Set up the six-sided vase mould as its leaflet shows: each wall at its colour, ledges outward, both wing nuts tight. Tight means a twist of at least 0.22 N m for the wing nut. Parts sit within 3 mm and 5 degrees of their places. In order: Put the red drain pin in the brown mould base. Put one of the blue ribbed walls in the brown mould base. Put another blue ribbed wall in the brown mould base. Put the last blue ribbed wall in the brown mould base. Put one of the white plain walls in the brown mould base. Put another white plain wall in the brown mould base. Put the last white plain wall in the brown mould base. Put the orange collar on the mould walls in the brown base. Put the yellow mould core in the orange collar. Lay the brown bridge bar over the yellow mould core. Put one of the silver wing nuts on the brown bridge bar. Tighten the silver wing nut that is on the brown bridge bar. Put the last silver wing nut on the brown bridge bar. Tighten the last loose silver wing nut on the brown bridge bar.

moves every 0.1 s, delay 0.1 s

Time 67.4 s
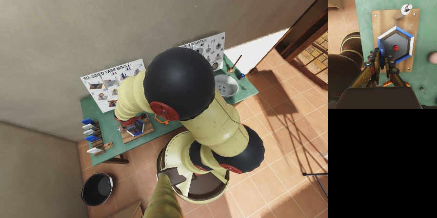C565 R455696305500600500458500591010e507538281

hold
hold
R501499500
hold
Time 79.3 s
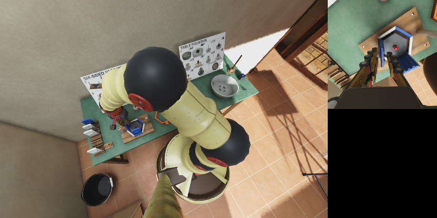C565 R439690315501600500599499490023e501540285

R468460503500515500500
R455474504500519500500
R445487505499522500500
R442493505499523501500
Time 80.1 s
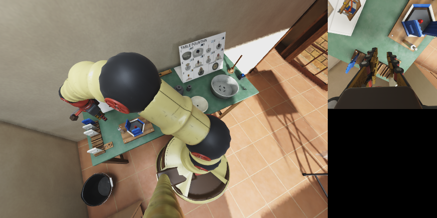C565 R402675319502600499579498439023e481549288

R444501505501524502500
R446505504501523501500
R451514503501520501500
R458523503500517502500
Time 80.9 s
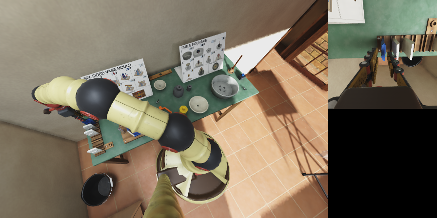C565 R371687321501600500542499409023e461570292

R502498499501500501500
hold
R501499499
R501499500500500500500
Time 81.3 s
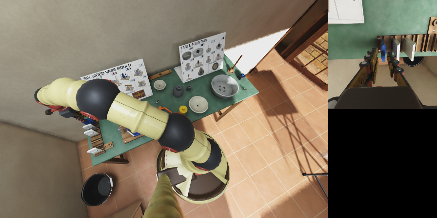C565 R370688321500600500542500409023e460570292

R501504499
R500514498
R500522497
R500524498
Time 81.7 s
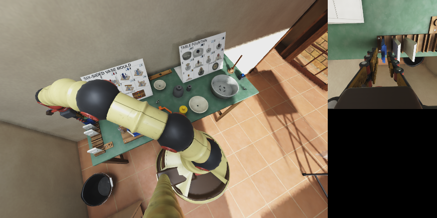C565 R370692321500600500542500409023e458573292

R501517499
hold
hold
R502497499
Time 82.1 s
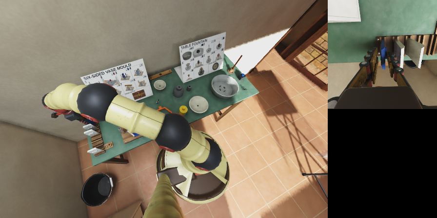C565 R370698321500600500542500409023e457575292

R502499499500500500477
hold
hold
hold
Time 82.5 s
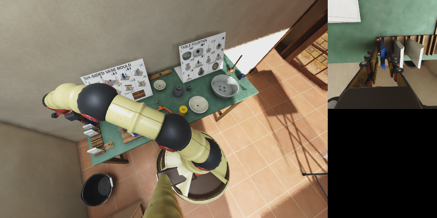C565 R370698321500600500542500409023e457576292

hold
hold
hold
hold
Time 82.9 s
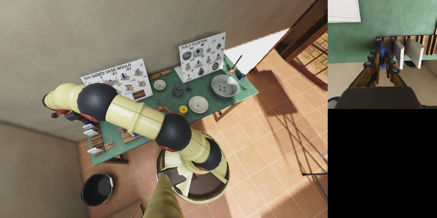C565 R370698321500600500542500409010e457575292

hold
hold
R501485499500499500500
R502470499500496500500
R505452500500489501500
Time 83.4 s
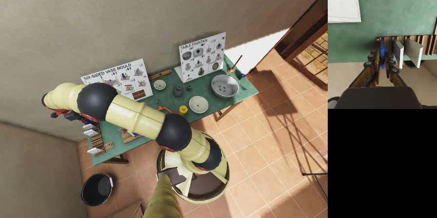C565 R370694321500600500544500410010e459573292

R512445500500483500500
R521442500500477500500
R530445499500474499500
R539453500500472499500
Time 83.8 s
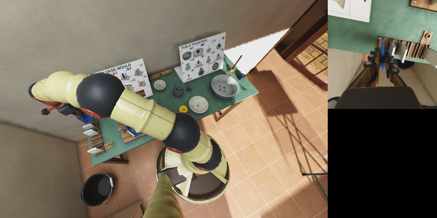C565 R375675321499600500564501423010e465563291

R547460500500470499500
R554470501500468499500
R558476501500467499500
R561485501500466499500
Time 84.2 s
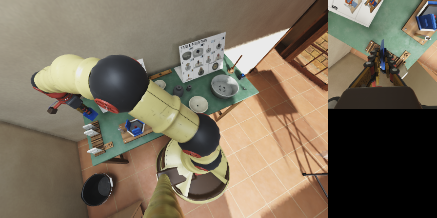C565 R396660322499600500592501461010e486545287

R562490501500465499500
R562495500500465498500
R562498501500465498500
R562503501500466498500
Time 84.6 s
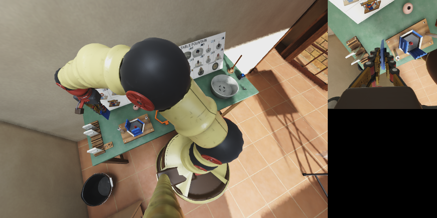C565 R420658322499600499600501508010e502536284

R562508501500466499500
R560515501501467499500
R557522501501469499500
R550533501500471498500
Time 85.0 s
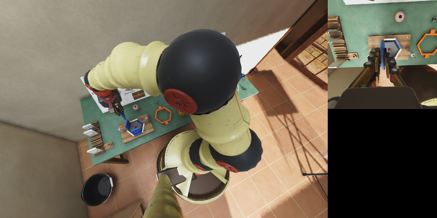C565 R443664323500600499586501551010e515532281

R542541501500473498500
R529548500501475499500
R519548500501479500500
R511540499501486500500
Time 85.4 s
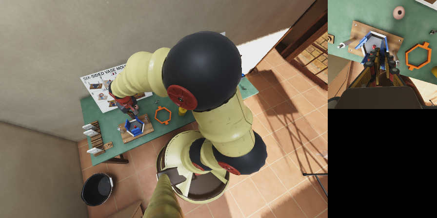C565 R455682324501600499564500577010e512536285

R505528499501492500500
R502513499501496500500
hold
hold
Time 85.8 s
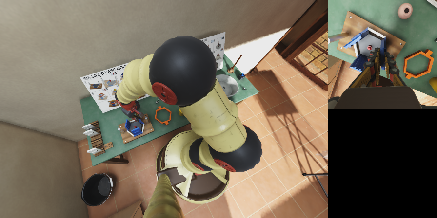C565 R457690324502600500557499582010e509539287

hold
hold
R501500500
R501502500499500500500
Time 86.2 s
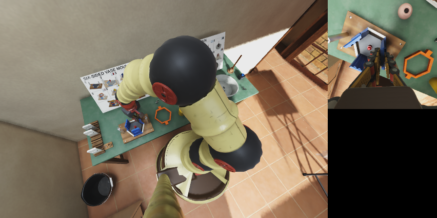C565 R456690324502600500558499582010e509539287

R502504499
R502504499499500501500
R502504499
R501504500
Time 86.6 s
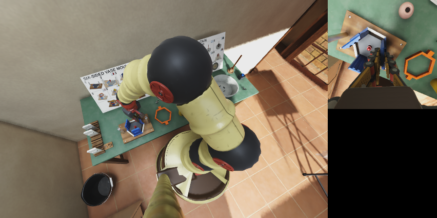C565 R457693324501600498558501582010e508540289

R501504500
R501504499
R502505499
R502505499
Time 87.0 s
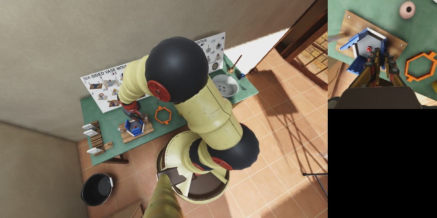C565 R457695324501600498558501582010e506541290

R501504499
R501498499
hold
hold
